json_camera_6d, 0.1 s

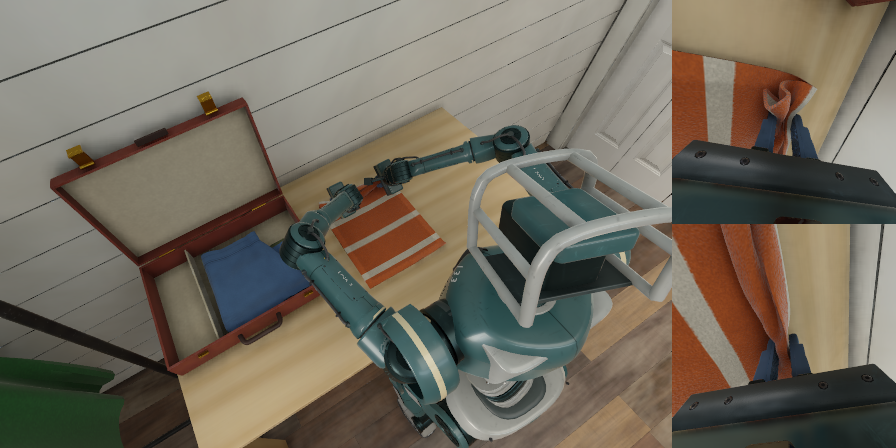R 154 -153 1254, -21 2 98, -45 -89 -8, 16. L -3 -74 1219, -21 3 98, -44 -89 -7, 20. Base. Camera 1006, -9 -54 -84
{"right": {"position": [0.154, -0.153, 1.254], "rotation": [-0.867, 0.456, -0.198, -0.450, -0.890, -0.079], "gripper": 0.016}, "left": {"position": [-0.003, -0.074, 1.219], "rotation": [-0.871, 0.448, -0.203, -0.442, -0.894, -0.074], "gripper": 0.020}, "base": [0.000, 0.000, 0.000]}

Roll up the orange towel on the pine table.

{"right": {"position": [0.156, -0.150, 1.251], "rotation": [-0.867, 0.458, -0.195, -0.419, -0.883, -0.213], "gripper": 0.013}, "left": {"position": [-0.001, -0.071, 1.217], "rotation": [-0.870, 0.450, -0.200, -0.411, -0.887, -0.208], "gripper": 0.017}, "base": [0.000, 0.000, 0.000]}
